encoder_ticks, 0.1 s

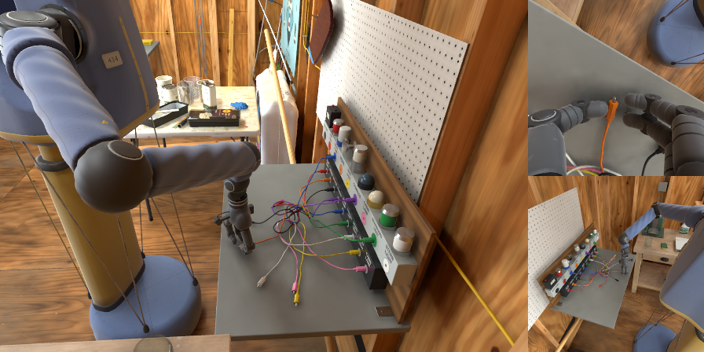R joints 77 40 -109 114 -67 -21 28, 592 -170 12, 2 2 -100, -69 72 0, 21, tips 0 -23 159, 15 21 160, -15 21 160. Torso joints 853. Base. Camera 874 -969 837, -21 81 -54, 97 26 1
2928,2500,804,3350,1284,1809,2370,21,0,-23,159,15,21,160,-15,21,160,853,0,0,2048

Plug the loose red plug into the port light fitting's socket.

2952,2498,808,3368,1267,1827,2384,22,0,-23,159,15,21,160,-15,21,160,853,0,0,2048
